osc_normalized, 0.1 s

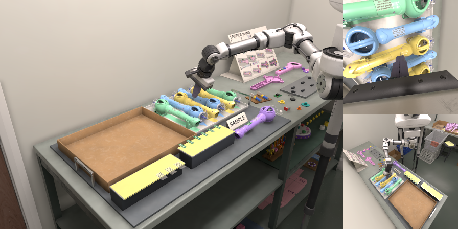R 682 -361 103, 25 -27 -93, 64 -68 37, 0. Base. Camera 780 923 663, 1 -89 -46, -100 -1 0

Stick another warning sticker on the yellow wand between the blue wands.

[0.000, 0.000, 0.000, 0.000, 0.000, 0.000, 0.53, 0.000, 0.000, 0.000]
